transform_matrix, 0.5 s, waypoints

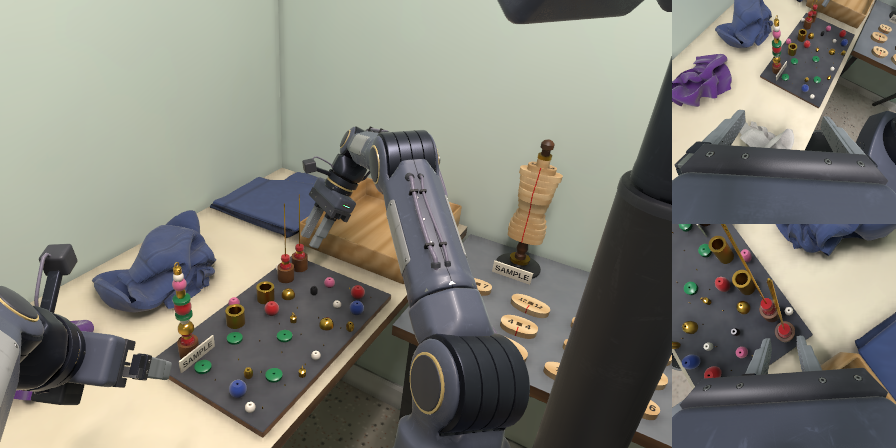R 468 -613 869, 32 39 -87, 77 -64 -1, 36. L 442 -32 1028, 18 -63 -76, -96 -27 0, 110. Camera 35 284 1489, 33 -80 -51, -91 -40 3
right matrix: 0.556 0.768 0.317 0.468 0.663 -0.640 0.388 -0.613 0.501 -0.005 -0.866 0.869; gripper: 0.036
left matrix: 0.208 -0.962 0.176 0.442 -0.728 -0.273 -0.629 -0.032 0.654 0.002 -0.757 1.028; gripper: 0.110

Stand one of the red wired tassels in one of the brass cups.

right matrix: 0.556 0.768 0.317 0.484 0.663 -0.640 0.387 -0.594 0.501 -0.005 -0.866 0.856; gripper: 0.015
